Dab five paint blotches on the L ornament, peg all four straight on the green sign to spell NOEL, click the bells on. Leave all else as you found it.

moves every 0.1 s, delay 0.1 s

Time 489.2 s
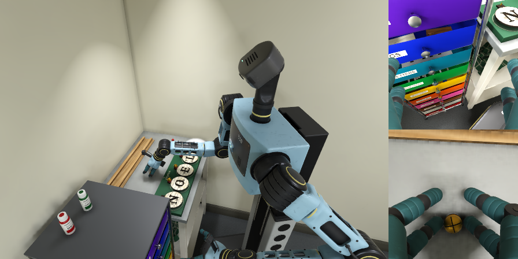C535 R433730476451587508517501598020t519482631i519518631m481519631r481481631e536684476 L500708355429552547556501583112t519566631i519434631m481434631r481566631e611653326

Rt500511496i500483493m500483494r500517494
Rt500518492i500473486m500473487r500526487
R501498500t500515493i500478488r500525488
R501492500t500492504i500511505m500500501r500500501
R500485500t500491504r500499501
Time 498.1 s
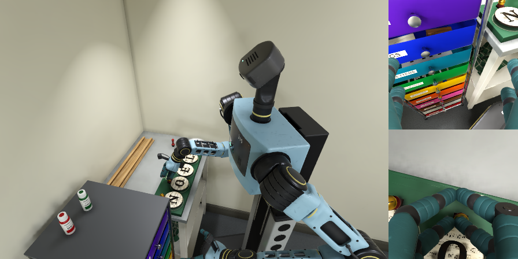C535 R461715454454589499500501600000t519497631i519510631m481509630r481494630e558682474 L501708355429552548556501583112t519566631i519434631m481434631r481566631e611653326

R500514502i500497499
R500514501t500501499
R501513501t500502499
R501510502500500499500
R501503503
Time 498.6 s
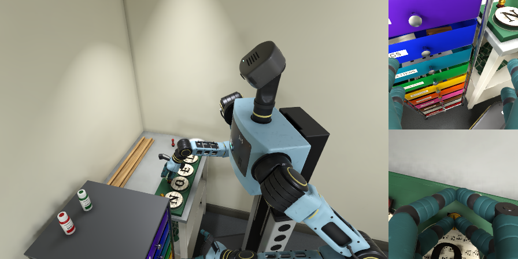C535 R461717455453588500501500600000t519496630i519510631m481509629r481494629e559681474 L501708354429552548556501583112t519566631i519434631m481434631r481566631e611653326

R501496503
R501492502
R501490501r500504499
R500492500t500502499
hold
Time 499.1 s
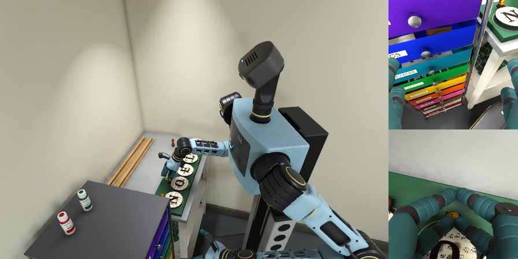C535 R462715456454589500501500600000t519497630i519510631m481508629r481494630e559682474 L500708355429552547556501583112t519566631i519434631m481434631r481566631e611653326

hold
hold
hold
hold
R503500509500502500500
R505500519500505500500e507497507
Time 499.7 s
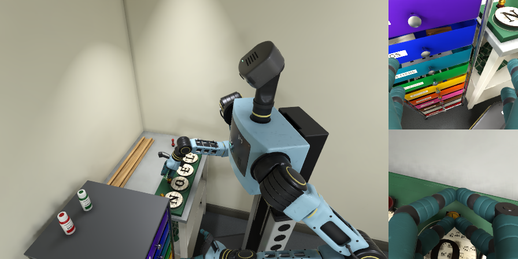C535 R461714455454589500501500600000t519497630i519510631m481508630r481495630e559682474 L501708355429552548556501583112t519566631i519434631m481434631r481566631e611653326

R509500534500508500500e513495511
R512500546500511500500e516493512
R514500552500512500500
R514500552500512499500
R511500542501510499500
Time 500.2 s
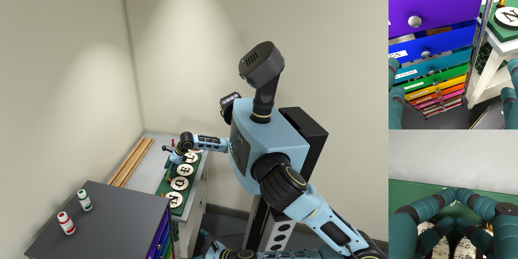C535 R466714472455589506514501599000t519497630i519510631m481508630r481495630e566679479 L501708355429552548556501583112t519566631i519434631m481434631r481566631e611653326

R507501531501508500500
R504506517
R502510508
R501514502
R500514500
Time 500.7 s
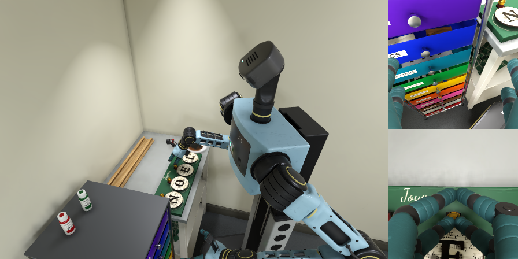C535 R468716482455589510523500597000t519497630i519510631m481508630r481494630e568678479 L501708355429552548556501583112t519566631i519434631m481434631r481566631e611653326

R501512501
R501510502
R501503502
R501496502e499500504
R500492502e498500504
